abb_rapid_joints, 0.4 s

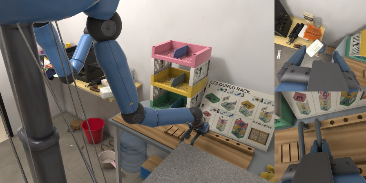R joints 28 9 72 22 -52 -39, 566 -402 879, 59 2 -81, 3 -100 0, 17. L joints 19 15 117 7 -93 -8, 592 361 1172, 64 9 -77, 14 -99 0, 94. Torso joints 832. Base. Camera -412 -775 1624, 68 58 -45, 65 -76 0
T_ROB_R: MoveAbsJ [28.2,9.2,72.4,22.0,-51.7,-38.9], vmax, fine, tool0;
T_ROB_R: g_MoveTo 17.4;
T_ROB_L: MoveAbsJ [18.9,15.2,117.2,7.2,-92.9,-7.9], vmax, fine, tool0;
T_ROB_L: g_MoveTo 94.0;
Set_torso [831.8];
Set_base [0.0,0.0,0.0];

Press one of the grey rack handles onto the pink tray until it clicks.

T_ROB_R: MoveAbsJ [28.2,7.6,84.2,19.6,-61.3,-34.5], vmax, fine, tool0;
T_ROB_R: g_MoveTo 0.2;
T_ROB_L: MoveAbsJ [18.9,15.2,117.3,7.2,-92.9,-8.0], vmax, fine, tool0;
Set_base [-0.1,-0.1,0.0];
